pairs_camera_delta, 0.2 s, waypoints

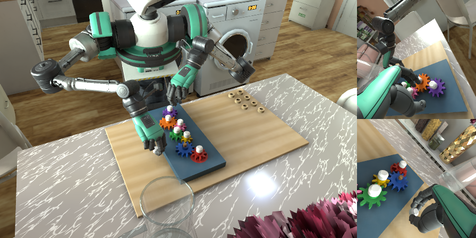R -75 99 834, 1 76 65, 65 49 -58, 13, tips 15 31 124, 23 59 125, 6 60 125, -10 43 56, -22 42 51. L 1 -77 945, -1 78 63, 72 -44 55, 39, tips 15 -20 125, 24 -74 125, 6 -75 125, -10 -41 63, -22 -40 57. Base. Camera 1447, 0 -76 -65

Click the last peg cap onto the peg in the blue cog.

R: position x=+33 y=-21 z=-15 rotation rx=-0.5 ry=+0.0 rz=+0.0 grip=-13 thumb thumb_x=+2 thumb_y=+22 thumb_z=-8 index index_x=-1 index_y=-11 index_z=-4 middle middle_x=+0 middle_y=-11 middle_z=-5 ring ring_x=+0 ring_y=+0 ring_z=+0 little little_x=+0 little_y=+0 little_z=+0 | L: position x=+53 y=+2 z=-16 rotation rx=+0.5 ry=-4.2 rz=-3.6 grip=+17 thumb thumb_x=+0 thumb_y=+9 thumb_z=-1 index index_x=+0 index_y=-9 index_z=+0 middle middle_x=+0 middle_y=-8 middle_z=+0 ring ring_x=+0 ring_y=+0 ring_z=+2 little little_x=+0 little_y=+0 little_z=+0 | base forward=+0 left=+0 turn_left=+0.0
